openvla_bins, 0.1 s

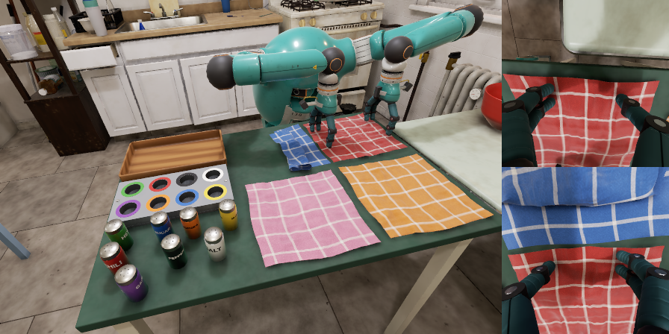R 235 -106 855, 6 79 61, -21 -59 78, 90, tips 0 -54 145, 12 53 146, -12 53 146. L 435 -148 878, 7 79 61, 21 58 -78, 90, tips 0 54 145, 12 -53 147, -12 -53 147. Base. Camera 480, -6 -79 -61

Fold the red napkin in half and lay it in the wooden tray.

128 129 129 128 128 128 181 128 128 128 128 128 128 128 128 128 128 128 128 128 128 128 182 128 128 128 128 128 128 128 128 128 128 128 128
